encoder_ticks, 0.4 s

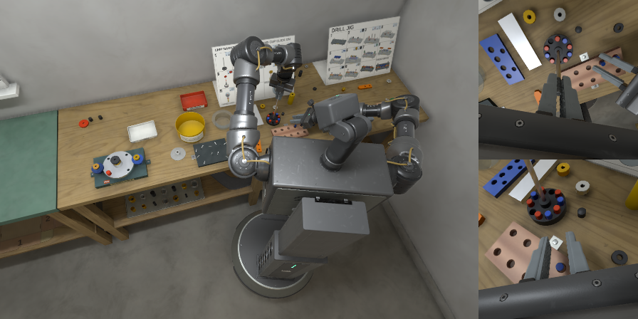R joints 81 26 -117 101 -9 -16 -95, 551 1 62, 32 69 -64, 91 -42 0, 22. L joints 114 6 -126 84 -58 27 -30, 579 103 196, 0 0 -100, -31 -95 0, 7. Torso joints 746. Base. Camera -361 281 1244, 48 -1 -88, 7 -100 4
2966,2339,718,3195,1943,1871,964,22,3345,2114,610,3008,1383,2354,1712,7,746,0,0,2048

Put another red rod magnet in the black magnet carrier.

2960,2404,706,3262,1960,1857,926,22,3360,2106,582,3014,1414,2369,1544,0,746,0,0,2048
